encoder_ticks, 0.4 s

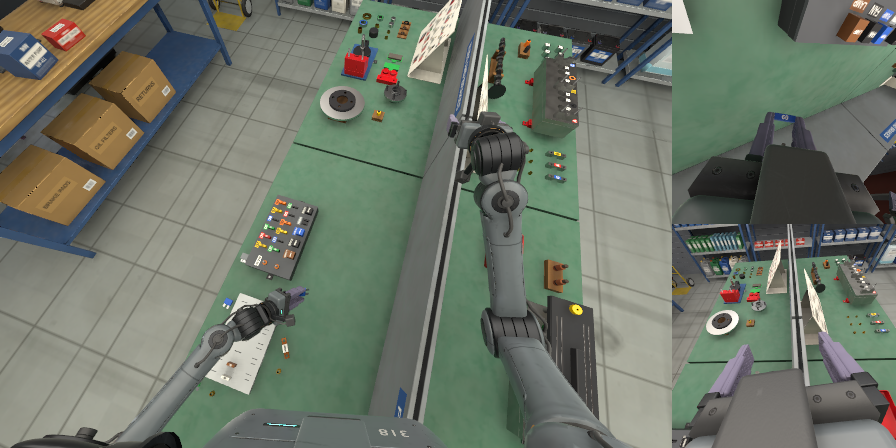R joints 25 21 -11 105 0 -70 21, 684 -314 511, 85 -19 -49, -16 -98 9, 94. L joints -31 29 -18 108 -24 -20 128, 278 132 123, 46 -54 -71, 80 -11 59, 28. Torso joints 716. Base. Camera 216 3 973, 36 2 -93, 6 -100 0
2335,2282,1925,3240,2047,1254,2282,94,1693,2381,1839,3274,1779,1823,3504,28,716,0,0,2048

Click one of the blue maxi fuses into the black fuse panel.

2335,2282,1926,3240,2047,1254,2282,94,1839,2463,1753,3237,1848,1739,3156,0,716,0,0,2048
